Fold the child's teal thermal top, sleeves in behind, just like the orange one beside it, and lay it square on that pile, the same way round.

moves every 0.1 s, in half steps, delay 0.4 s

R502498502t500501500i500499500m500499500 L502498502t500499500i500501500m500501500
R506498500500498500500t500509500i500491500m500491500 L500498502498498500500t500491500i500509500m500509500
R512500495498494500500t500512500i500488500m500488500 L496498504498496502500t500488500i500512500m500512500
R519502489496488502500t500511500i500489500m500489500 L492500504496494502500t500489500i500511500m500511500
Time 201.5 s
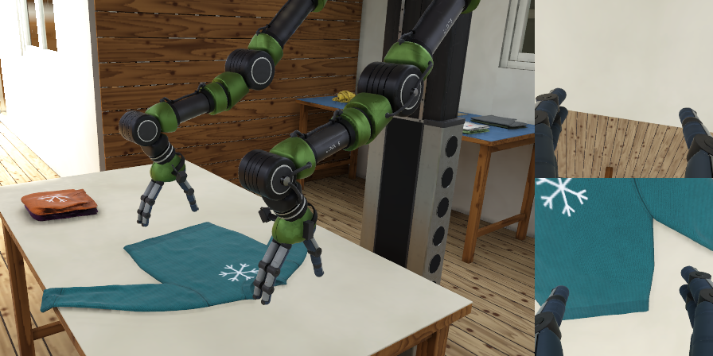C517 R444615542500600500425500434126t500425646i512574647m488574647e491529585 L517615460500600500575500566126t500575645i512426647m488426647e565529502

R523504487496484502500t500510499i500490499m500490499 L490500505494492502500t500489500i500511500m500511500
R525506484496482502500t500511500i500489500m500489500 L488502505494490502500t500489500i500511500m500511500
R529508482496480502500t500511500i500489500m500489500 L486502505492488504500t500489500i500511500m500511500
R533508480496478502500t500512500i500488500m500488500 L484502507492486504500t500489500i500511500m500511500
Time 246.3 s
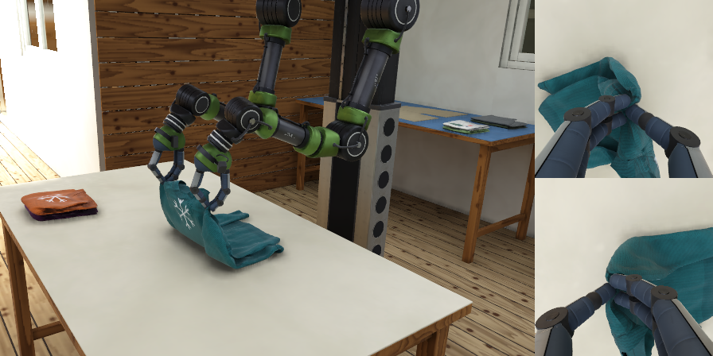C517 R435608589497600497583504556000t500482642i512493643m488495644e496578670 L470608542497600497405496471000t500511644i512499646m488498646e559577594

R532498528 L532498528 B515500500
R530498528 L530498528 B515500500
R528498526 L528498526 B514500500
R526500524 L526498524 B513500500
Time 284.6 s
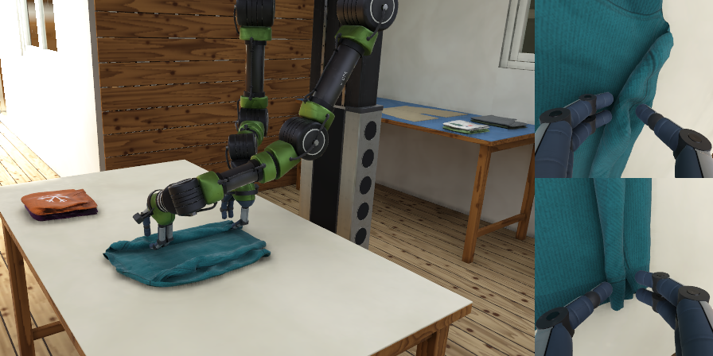C517 R479640597470590533447456573026t500478645i512521646m488521646e492582678 L428640559469589534435454560026t500523646i512479647m488479647e528571571

R490466507487500489500 L525460480489496489500
R489462509487500489500 L531456476489496489500
R487460511487500489500 L532454474491494489500
R483458513487500489500 L536452472491494489500
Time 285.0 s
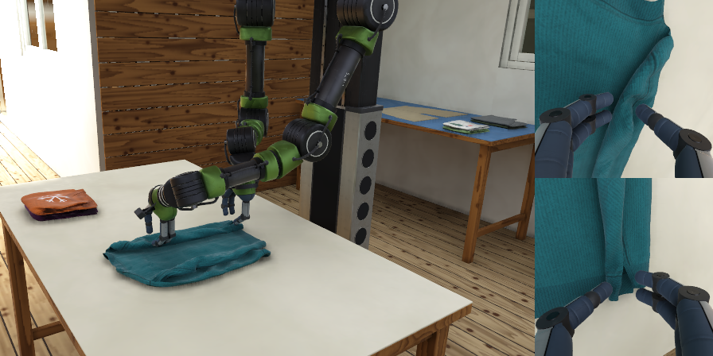C517 R480637596474592529445461574026t500478645i512521646m488521646e492582679 L430637557472591531433458561026t500523646i512479647m488479647e530572572

R481460515487500489500 L538454472491494487500
R479462515487498489500 L538458470489496487500
R479464515487500489500 L540464469489496489500
R479468515489500491500 L540474469489494489500
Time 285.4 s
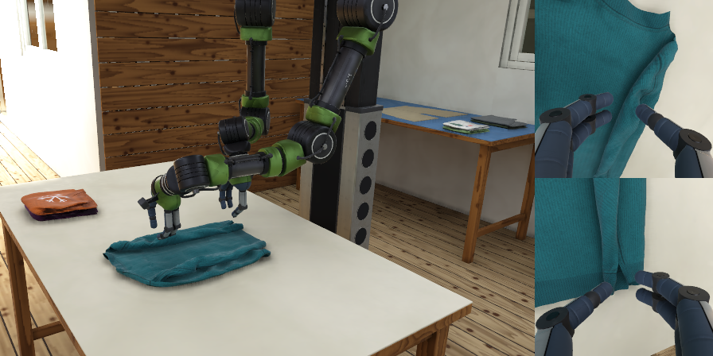C517 R478630597481596521443472577026t500478645i512521646m488521646e493582684 L436629552477594524428467561026t500523646i512479647m488479647e535574574

R479472515490500493500 L542482471491488491500
R477474513492502495500 L544488473493484490500
R475478514494502496500 L547490475496482492500
R473478514496502498500 L551492477498480494500
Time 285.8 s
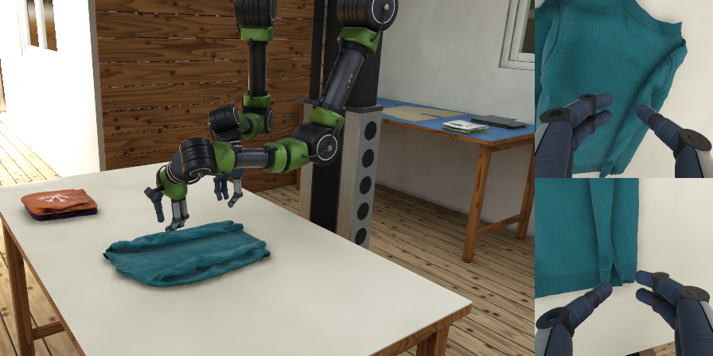C517 R474624600488598513441482579026t500478645i512521646m488521646e496581688 L442622547484597518424476561026t500523646i512479647m488479647e537575574

R473478514496502500500 L553492481498480494500
R471478514494502500500 L557494482498480494500
R469480514494502500500 L561494484496480494500
R465480514496502500500 L565494488496480494500
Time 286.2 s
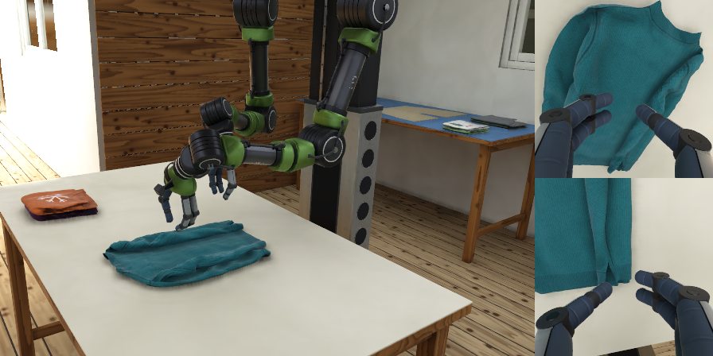C517 R470619602491599509441488580026t500478645i512521646m488521646e497581689 L450620542487598513418482554026t500523646i512479647m488479647e542577576

R463480514496502500500 L569494488496478494500
R461480514496504500500 L572494492498478494500
R459482515494504498500 L576496491498478494500
R457482515 L578496495498480494500
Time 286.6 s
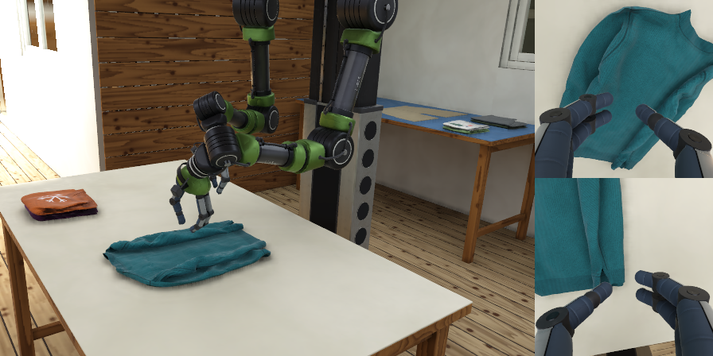C517 R465616604492599506442491581026t500478645i512521646m488521646e499581688 L459619539489599510412485545026t500523646i512479647m488479647e549579579

R455484517496502500500 L580496497496480492500
R455484517496502500500 L582496497496480492500
R453486515494502500500 L584496499498480494500
R453486515 L584496499498480494500
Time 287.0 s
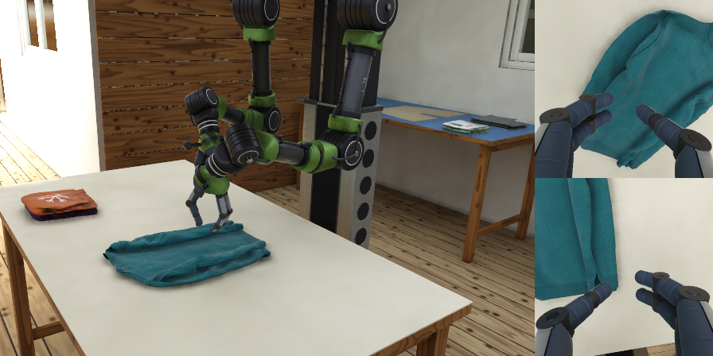C517 R458613606492600503444493582026t500478645i512521646m488521646e500581686 L471619537491599507406489533026t500523646i512479647m488479647e557581585

R455488515496502500500 L582496501498480494500
R455490515496502500500 L580498503498482494500
R457492515496502500500 L578498503498484494500
R459492513496502500500 L574498505498484494500
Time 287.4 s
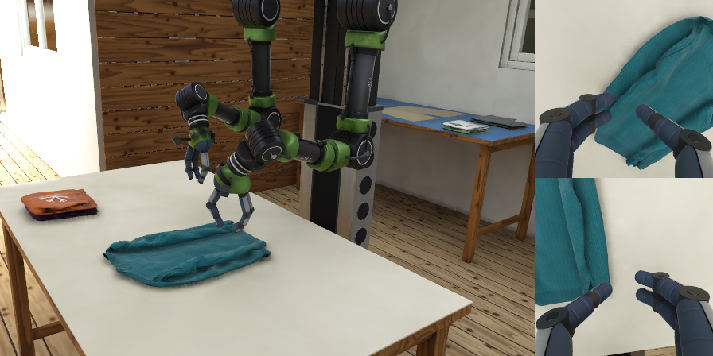C517 R451611608493600500444495583026t500478645i512521646m488521646e500581684 L483618536493600505403492523026t500523646i512479647m488479647e563582590

R461494512 L570498504498486494500
R463496512498502500500 L566498504498486496500
R465496510496502500500 L562498504498488496500
R467496510 L558500504498488496500
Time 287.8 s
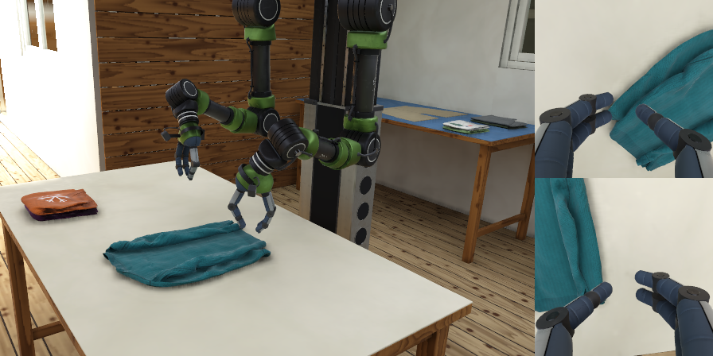C517 R442609611493600497445498584026t500478645i512521646m488521646e498582680 L499618536496600503401496512026t500523646i512479647m488479647e571582600

R469498510498502500500 L554498505498490496500
R473498510 L548500503498490496500
R476498507498502500500 L544498503498492498500
R482498507 L534500502498494498500
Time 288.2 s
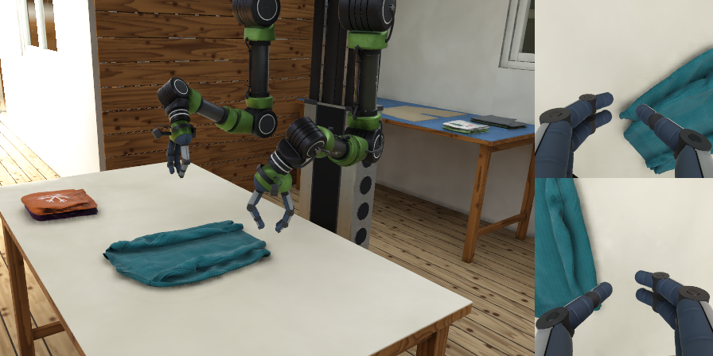C517 R436608612493600496446500584026t500478645i512521646m488521646e495582678 L510618536498600501400498504026t500523646i512479647m488479647e574581607

hold
hold
L504498502
L502498502
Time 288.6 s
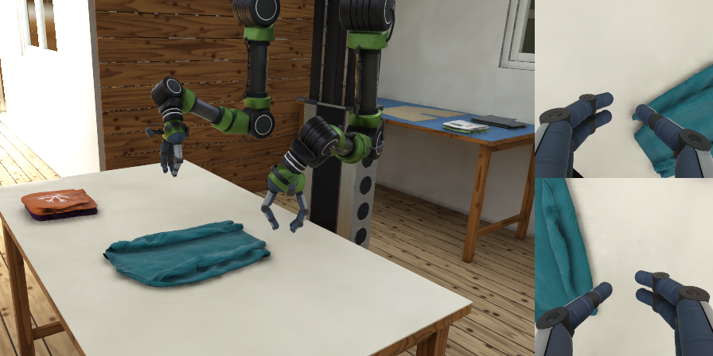C517 R431608613493600495447501585026t500478645i512521646m488521646e493582676 L517618536500600500400500499026t500523646i512479647m488479647e575580611

hold
L500500502t500502500i500497500m500497500
L496502506500504500500
L493504510500508500500t500502500
L487506515500514502500
L483510517500520502500
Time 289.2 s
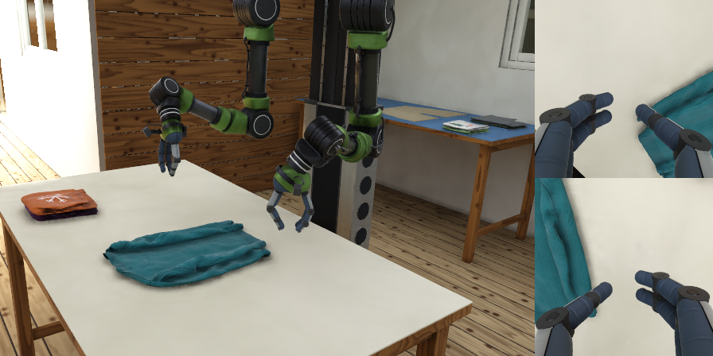C517 R430608614493600495447501585026t500478645i512521646m488521646e493582676 L519618537500600500400500497027t500523646i512479647m488479647e576580612

L479512519502524502500
L477514521502526502500
L475516524502530502500
L474520526502532502500
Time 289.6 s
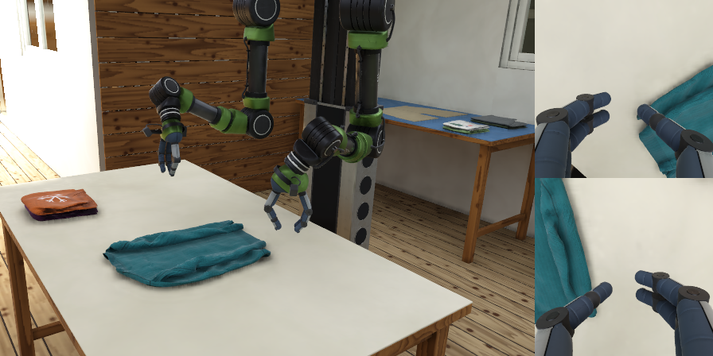C517 R430608614493600495447501585026t500478645i512521646m488521646e493582676 L517619539500600500400500504031t500525646i512476647m488476647e576580612

L474522526502534502500
L474524528502536504500
L474524526502538504500
L475526524502540504500
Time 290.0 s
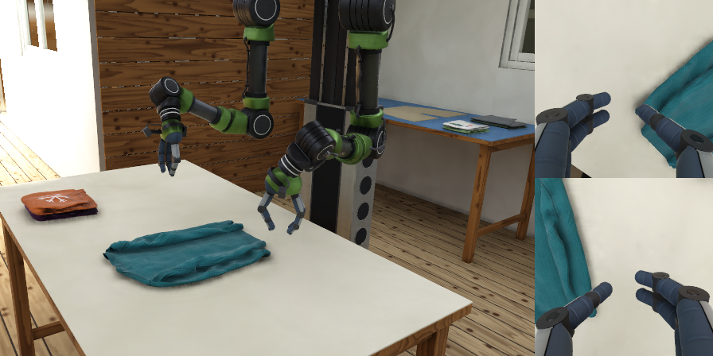C517 R430608614493600495447501585026t500478645i512521646m488521646e493582676 L513622542499600501402499521032t500525646i512476647m488476647e576580610

L475528522502542504500
L479530521502542504500
L481530519500540504500
L485530517500534504500
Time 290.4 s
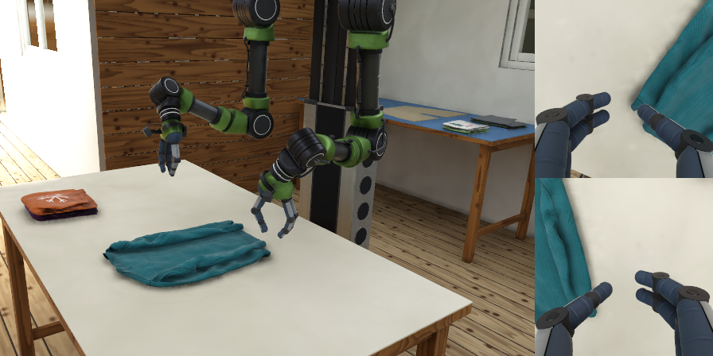C517 R430608614493600495447501585026t500478645i512521646m488521646e493582676 L508626546498600502409497541032t500525646i512476647m488476647e576580607

L487530515500528502500
L489532513502522502500
L489532511502516502500
L491530509500514502500
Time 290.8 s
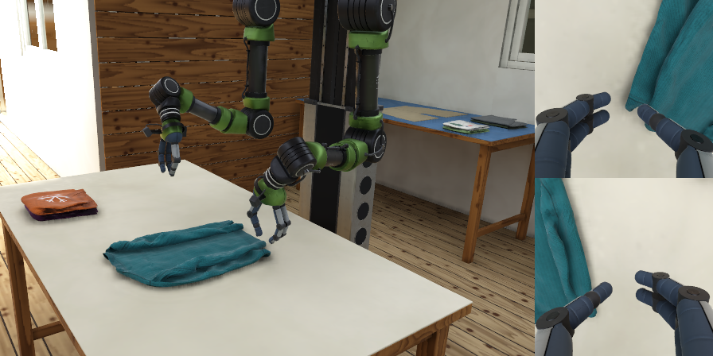C517 R430608614493600495447501585026t500478645i512521646m488521646e493582676 L505631549497600504421495561032t500525646i512476647m488476647e574581604

L493528508500512502500
L494526506500512502500
L496526506500510502500
L498522504500508502500
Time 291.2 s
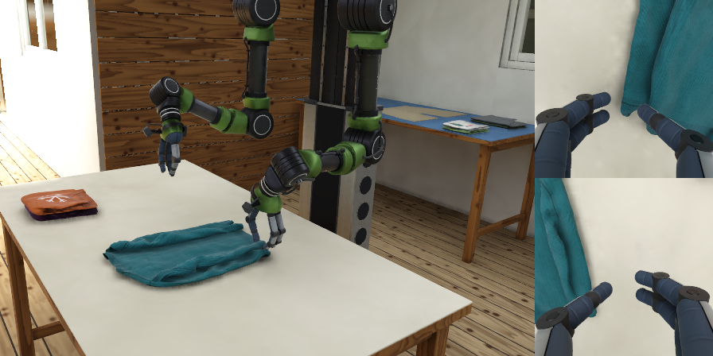C517 R430608614493600495447501585026t500478645i512521646m488521646e493582676 L502637551496600505429494570032t500525646i512476647m488476647e573581602

L500520504500508502500
L500514502
L500510502500504500500
hold
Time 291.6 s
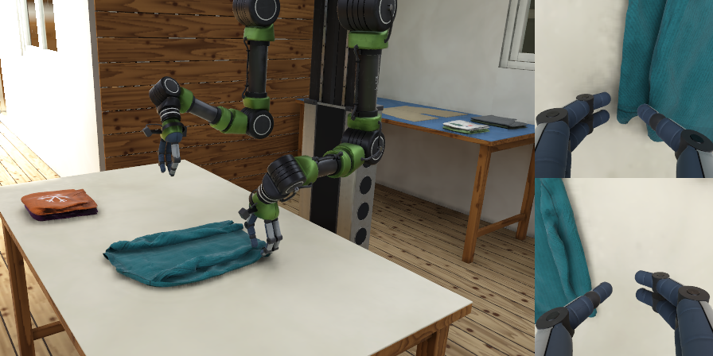C517 R430608614493600495447501585026t500478645i512521646m488521646e493582676 L501641552496600505433493574032t500525646i512476647m488476647e573581601

hold
hold
hold
hold
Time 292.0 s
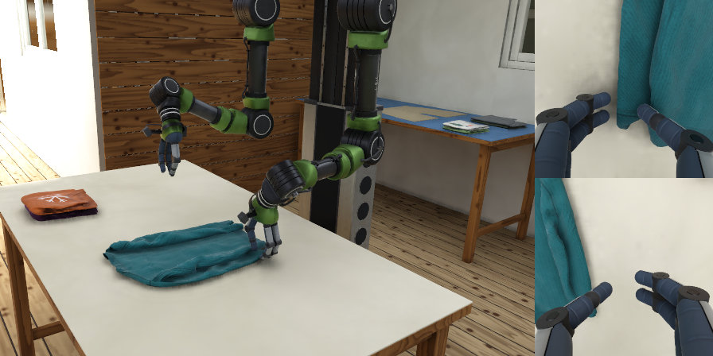C517 R430608614493600495447501585026t500478645i512521646m488521646e493582676 L501644552495600505435493576032t500525646i512476647m488476647e572582600

hold
L502500500
L502502500
L502504500
L500504502
L500506502
hold
L502506502
L502504502
